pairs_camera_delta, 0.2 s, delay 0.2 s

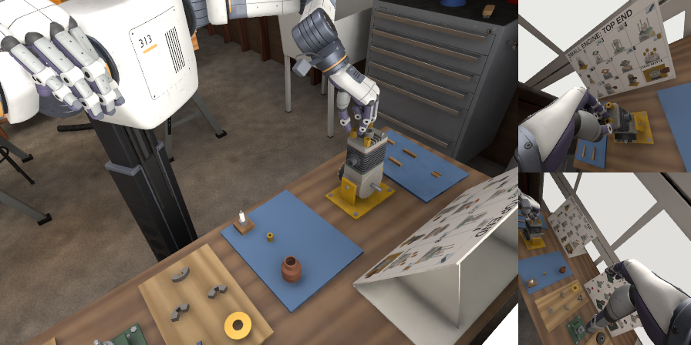R -221 -96 402, 11 74 66, 91 20 -37, 96, tips 15 -12 123, 21 106 124, 4 106 125, -13 107 122, -28 104 102. L 214 -100 748, 11 74 66, -85 -28 44, 3, tips 15 -33 125, 16 -59 126, 7 -44 74, -10 -40 66, -21 -39 59. Base. Camera 668, -10 -74 -67

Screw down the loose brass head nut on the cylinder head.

R: position x=+0 y=+0 z=+0 | L: position x=+0 y=+1 z=+1 rotation rx=+3.5 ry=+23.6 rz=+21.5 grip=-3 thumb thumb_x=+1 thumb_y=-15 thumb_z=-6 index index_x=+2 index_y=+14 index_z=-6 middle middle_x=+0 middle_y=+0 middle_z=-4 ring ring_x=+0 ring_y=+0 ring_z=-5 little little_x=+1 little_y=+0 little_z=-3 | base forward=+0 left=+0 turn_left=+0.0
